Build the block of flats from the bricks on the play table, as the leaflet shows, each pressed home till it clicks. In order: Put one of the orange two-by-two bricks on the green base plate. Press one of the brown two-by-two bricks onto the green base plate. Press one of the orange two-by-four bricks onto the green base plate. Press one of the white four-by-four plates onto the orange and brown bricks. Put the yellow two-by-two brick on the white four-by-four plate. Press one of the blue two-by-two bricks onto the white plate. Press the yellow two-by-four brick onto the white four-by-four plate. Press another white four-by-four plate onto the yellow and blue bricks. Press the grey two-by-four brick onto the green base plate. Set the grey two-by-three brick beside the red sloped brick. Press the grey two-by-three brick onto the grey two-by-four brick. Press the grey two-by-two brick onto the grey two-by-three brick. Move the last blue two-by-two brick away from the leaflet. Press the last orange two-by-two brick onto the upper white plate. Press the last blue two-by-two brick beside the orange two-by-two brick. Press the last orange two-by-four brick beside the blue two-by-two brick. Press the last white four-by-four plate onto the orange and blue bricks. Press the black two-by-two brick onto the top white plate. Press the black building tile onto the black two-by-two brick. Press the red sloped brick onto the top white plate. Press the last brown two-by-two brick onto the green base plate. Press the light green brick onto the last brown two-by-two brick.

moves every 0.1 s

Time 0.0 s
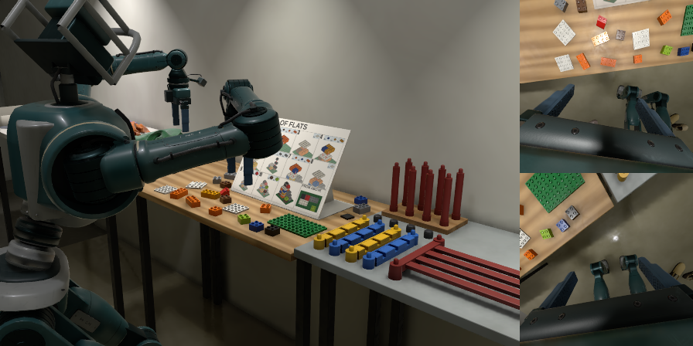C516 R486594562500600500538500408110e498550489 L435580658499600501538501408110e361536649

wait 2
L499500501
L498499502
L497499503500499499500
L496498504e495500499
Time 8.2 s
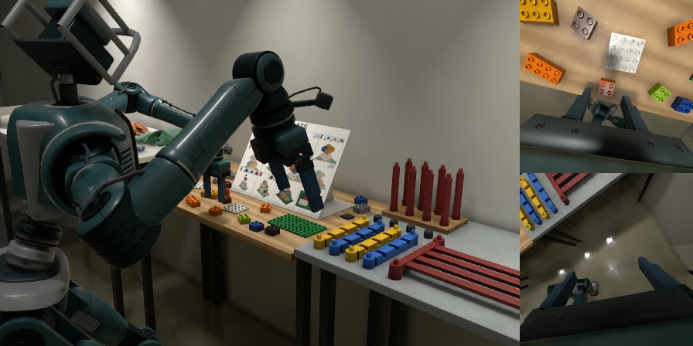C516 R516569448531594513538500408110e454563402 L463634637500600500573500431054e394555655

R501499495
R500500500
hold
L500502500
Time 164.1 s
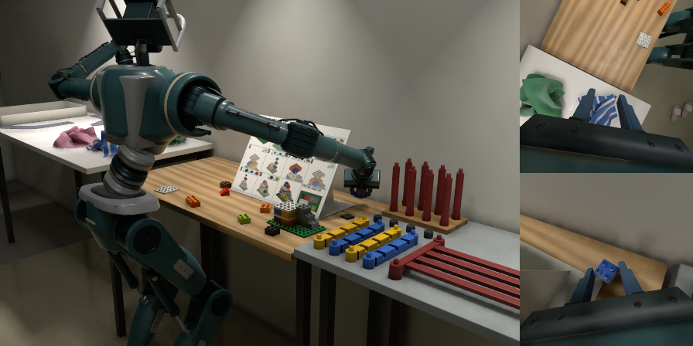C516 R583635654513568572598500483043e524571567 L373569771529594482446500416040e316554730

R477482453500488500500
R474481452500486500500
R471480455500485501500
R468478458500484501500
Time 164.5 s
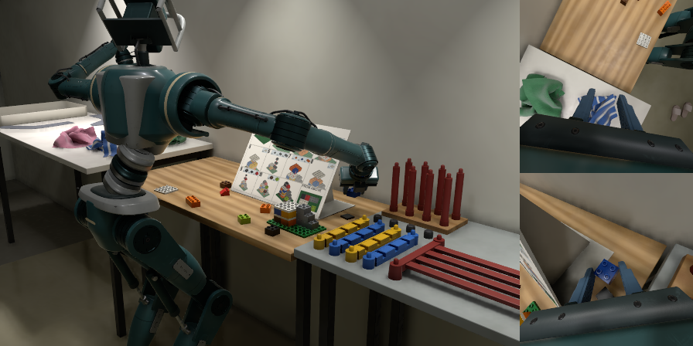C516 R572627635499568573600500501043e517562552 L373569771529594482446500416040e316554730

R463475463500482500500
R458472471501481500500
R453471480501480501500
R450471490500480501500
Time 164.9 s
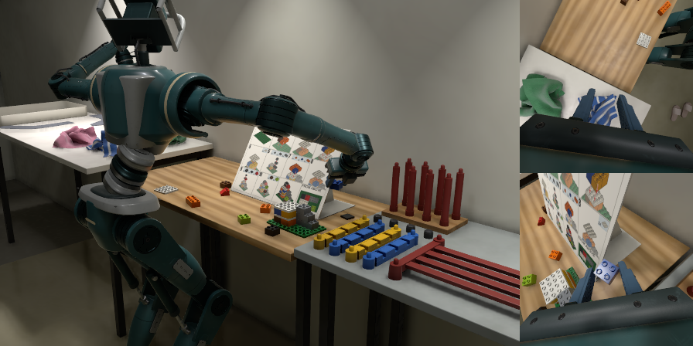C516 R555616622480568570596499528043e508551542 L373569771529594482446500416040e316554730

R448475500500481501500
R446480509500481501500e490493492
R445486516500482501500e494500495
R448493521500483500500e501502501
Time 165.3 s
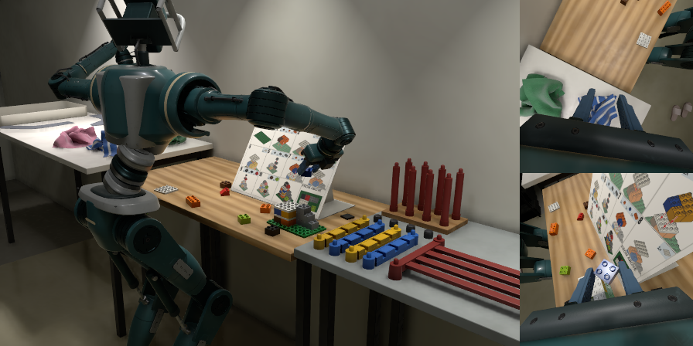C516 R532607625462568562585500553043e504547538 L373569771529594482446500416040e316554730

R448501524500485500500e506503505
R450508526500487501500e510508507
R452512527501488501500
R453517528501489500500
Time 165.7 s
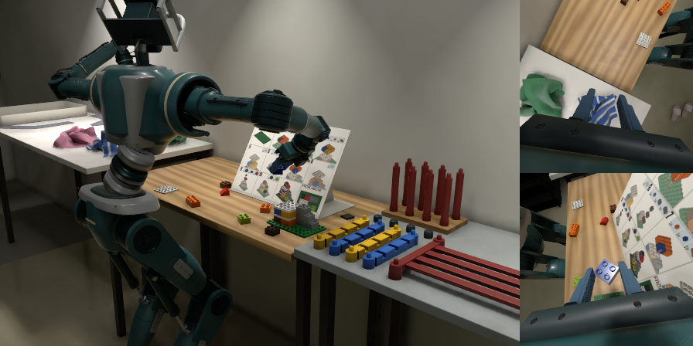C516 R510609636449568553572500569043e508550542 L373569771529594482446500416040e316554730

R455522528500493500500
R458525528500497500500
R461527528
R462531527
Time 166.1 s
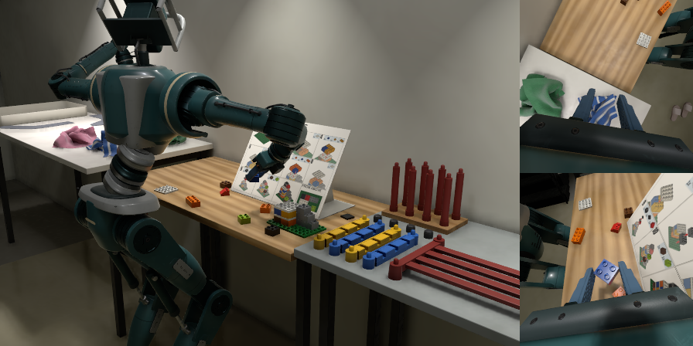C516 R492620648446568549567500574043e515560549 L373569771529594482446500416040e316554730

R466533525
R471535521
R480532515
R489525508
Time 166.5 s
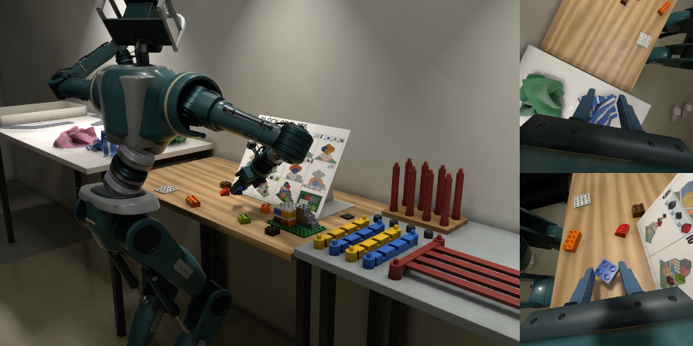C516 R480635657446568549568500574043e520573559 L373569771529594482446500416040e316554730

R496518504
R498512501
R500507500
R500504499
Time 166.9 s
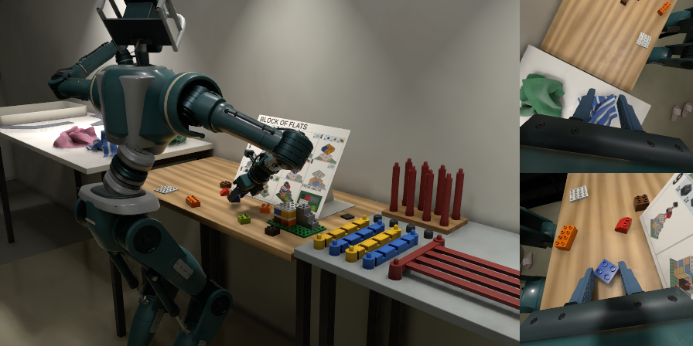C516 R478640658446568549568500574043e520577561 L373569771529594482446500416040e316554730

hold
R501501500
hold
hold
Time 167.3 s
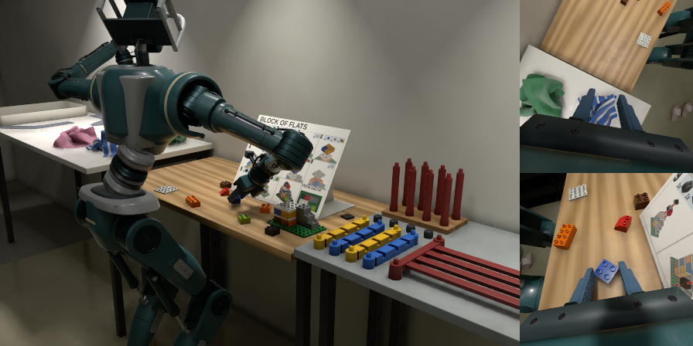C516 R479641658446568549568500574043e520577562 L373569771529594482446500416040e316554730

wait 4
R500504500
R499507500e502500503
R499507500
R500505500
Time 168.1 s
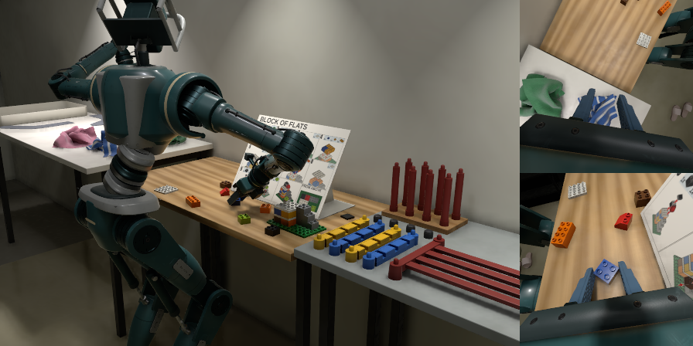C516 R478643658446568549568500574043e520577562 L373569771529594482446500416040e316554730

hold
hold
hold
R501500500500500500511
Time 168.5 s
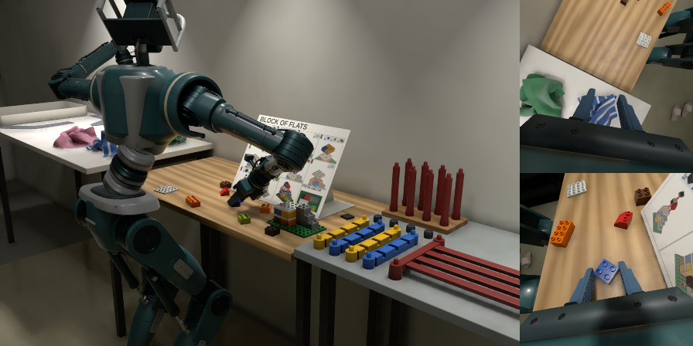C516 R478644658446568549568500574043e520577563 L373569771529594482446500416040e316554730

hold
hold
hold
R500494500
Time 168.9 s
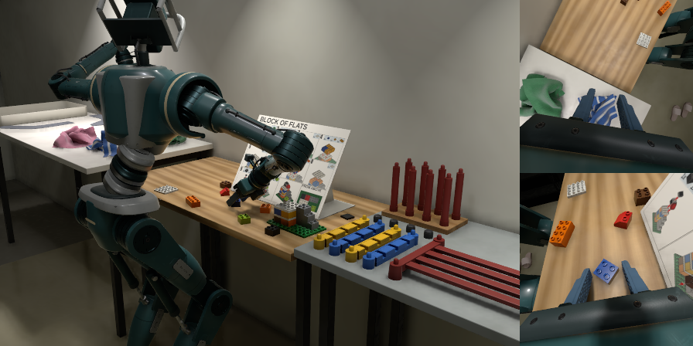C516 R479644658446568549568500574054e520577563 L373569771529594482446500416040e316554730

R500483500
R502474497499500499500
R507470491497500496500
R515473485494500493500
